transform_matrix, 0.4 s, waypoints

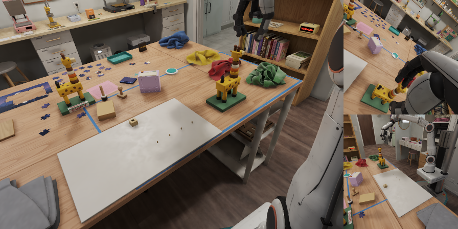R 527 -300 354, 4 2 -100, 100 4 4, 50, tips 21 31 177, 34 102 179, 9 102 178, -14 57 94, -30 55 84. Base. Camera 36 286 586, 69 -36 -63, -50 -86 -7
matrix: -0.044 0.998 0.039 0.527 0.999 0.043 0.016 -0.300 0.014 0.040 -0.999 0.354; gripper: 0.050; thumb: 0.021 0.031 0.177; index: 0.034 0.102 0.179; middle: 0.009 0.102 0.178; ring: -0.014 0.057 0.094; little: -0.030 0.055 0.084
base: 0.000 0.000 0.000

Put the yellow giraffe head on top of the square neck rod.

matrix: -0.045 0.998 0.034 0.527 0.999 0.045 0.018 -0.301 0.017 0.035 -0.999 0.353; thumb: 0.021 0.030 0.177; ring: -0.014 0.057 0.093; little: -0.030 0.056 0.083
